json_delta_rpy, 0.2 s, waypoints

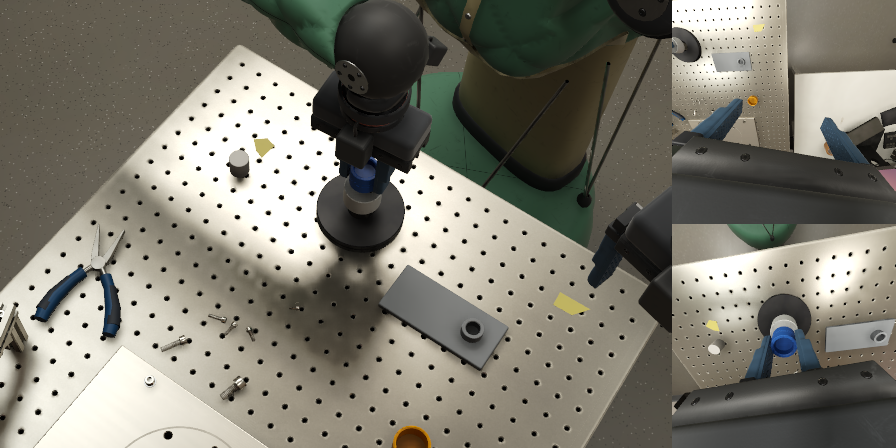R 507 209 967, -1 0 -100, -35 94 0, 31. L 525 552 1194, 0 0 -100, 0 100 0, 110. Camera 953 623 1929, -35 -35 -87, -76 64 5

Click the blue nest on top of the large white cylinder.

{"right": {"position": {"x": -0.4, "y": -0.4, "z": -11.1}, "rotation": {"roll": -0.4, "pitch": -0.3, "yaw": 0.0}, "grip": 0.00}, "left": {"position": {"x": 0.0, "y": -0.1, "z": 0.0}}}
